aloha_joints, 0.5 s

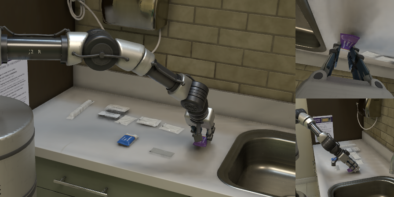R joints 98 84 40 -127 -42 90, 57 -758 51, 47 -46 -75, 70 71 0, 29. Torso joints 211. Camera -1269 42 768, 85 -37 -36, -38 -92 5
[1.717, 1.460, 0.707, -2.221, -0.734, 1.570, 0.24, 0.211]

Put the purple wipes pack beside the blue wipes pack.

[1.716, 1.406, 0.757, -2.223, -0.735, 1.573, 0.24, 0.211]
